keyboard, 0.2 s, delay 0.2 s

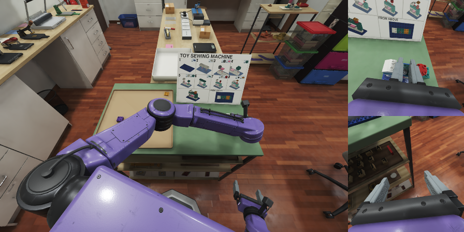R 351 713 88, 32 57 75, 92 0 -39, 94. L 318 547 402, 17 62 77, 98 0 -22, 19. Base. Head 23 54. Camera 1432, 0 81 59, 100 0 0

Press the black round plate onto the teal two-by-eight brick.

L> a1 r14
